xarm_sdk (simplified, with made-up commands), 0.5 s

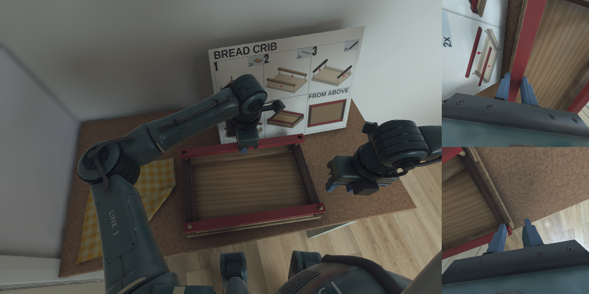R 321 -110 114, 0 0 -100, -6 -100 0, 38. L 457 114 87, 0 0 -100, -99 -12 0, 22. Base. Camera 149 160 639, 48 2 -88, -1 -100 -3
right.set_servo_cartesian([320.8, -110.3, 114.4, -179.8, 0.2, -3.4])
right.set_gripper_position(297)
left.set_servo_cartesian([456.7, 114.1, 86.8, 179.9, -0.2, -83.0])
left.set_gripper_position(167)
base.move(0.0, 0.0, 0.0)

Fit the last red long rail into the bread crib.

left.set_servo_cartesian([456.7, 114.0, 65.4, 179.9, -0.1, -83.0])
left.set_gripper_position(0)
